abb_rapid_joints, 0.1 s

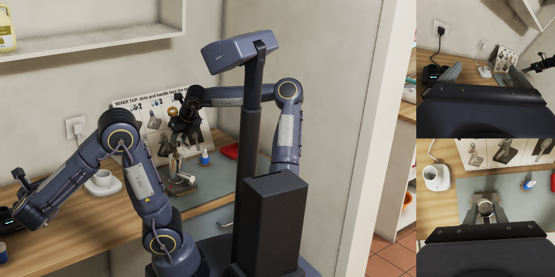R joints 7 33 48 92 121 -63 47, 535 -58 1023, 44 8 -89, 18 -98 1, 37. L joints 67 -1 -9 115 78 90 69, 335 449 1090, 93 -36 -7, -31 -86 40, 110. Torso joints 455. Base. Camera -1034 662 1843, 80 -43 -42, -46 -89 4
T_ROB_R: MoveAbsJ [6.5,32.8,48.3,92.3,120.7,-62.9,47.1], vmax, fine, tool0;
T_ROB_R: g_MoveTo 37.2;
T_ROB_L: MoveAbsJ [67.3,-0.5,-9.0,115.3,77.9,89.9,69.3], vmax, fine, tool0;
T_ROB_L: g_MoveTo 110.0;
Set_torso [454.8];
Set_base [0.0,0.0,0.0];

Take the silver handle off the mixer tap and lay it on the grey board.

T_ROB_R: MoveAbsJ [13.0,30.1,49.1,94.5,122.7,-60.0,42.2], vmax, fine, tool0;
T_ROB_R: g_MoveTo 0.0;
Set_base [0.0,0.3,0.0];
